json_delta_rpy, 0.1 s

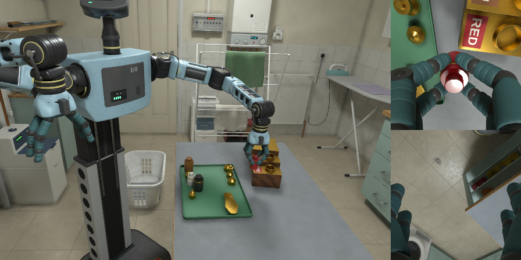R 327 -372 393, 0 0 -100, 0 100 0, 112, tips 19 -66 131, 19 66 131, -19 66 131, -19 -66 131. L 553 292 140, 0 -1 -100, 78 62 -1, 4, tips 20 7 130, 19 -13 131, -19 -14 130, -19 10 130. Base. Camera 936 -655 707, -54 74 -41, 80 60 4

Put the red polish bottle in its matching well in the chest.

{"left": {"position": {"x": 9.4, "y": 16.9, "z": -1.1}, "rotation": {"roll": -0.1, "pitch": 0.0, "yaw": -2.4}, "grip": 0.00}}
